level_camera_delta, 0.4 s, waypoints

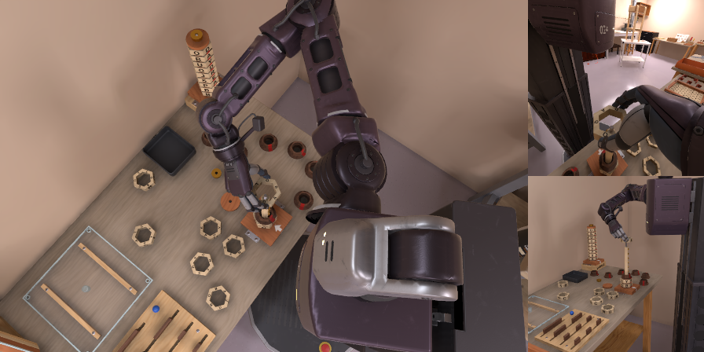R -1 790 228, 57 82 -8, -13 -1 -99, 53, tips 13 6 105, 20 72 106, 5 72 106, -9 35 47, -18 35 43. Base. Camera 1083, 0 95 32, 100 0 0

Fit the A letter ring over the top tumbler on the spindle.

R499631498499499499485t501515499i499492500m500491499r500500500l500500500 B500500500
